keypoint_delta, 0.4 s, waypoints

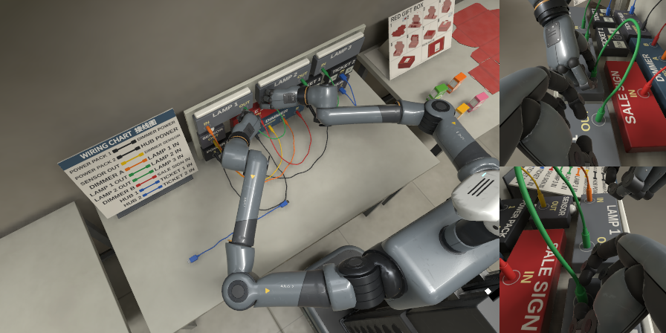R 68 1022 755, -44 64 63, -89 -23 -39, 10, tips 17 28 108, 25 64 109, 6 44 67, -13 42 59. L -27 983 629, -37 64 67, -76 21 -62, 9, tips 17 -28 108, 25 -64 109, 6 -44 75, -13 -40 67. Base. Camera 1279, 0 90 43, 100 0 0

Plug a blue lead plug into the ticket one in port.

R510485490496499498504501502t500500499i500501500m500500507r500499507 L500500500503499502496501497t500501500i500500501m500500500r500500500 B500500500
